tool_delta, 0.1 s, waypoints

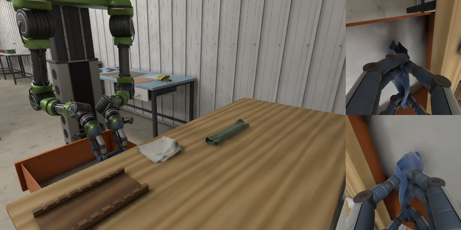R -284 452 764, 37 85 -37, -56 52 65, 0, tips 0 -12 145, 12 5 147, -12 4 147. L -213 451 825, 32 85 -41, 47 -52 -71, 0, tips 0 8 144, 12 -2 146, -12 -4 147. Base. Camera 1279, 0 34 94, 100 1 0

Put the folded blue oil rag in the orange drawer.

R500511502499498500500t500530482i500475485m500474485 L499488503501501500500t500472483i500523485m500524486 B500500500
